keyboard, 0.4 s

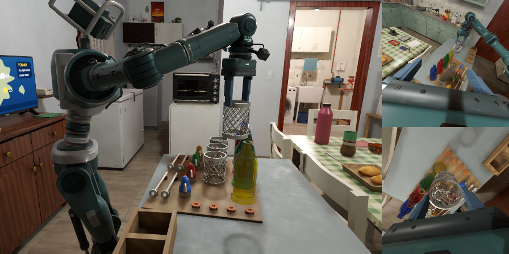R 138 100 761, -1 100 0, -69 0 -72, 77. L 108 -79 1282, 30 37 -88, -95 0 -32, 110. Base. Camera 421, 1 23 97, 100 -2 0

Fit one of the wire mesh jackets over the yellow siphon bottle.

R> d33 f1 s4 x8
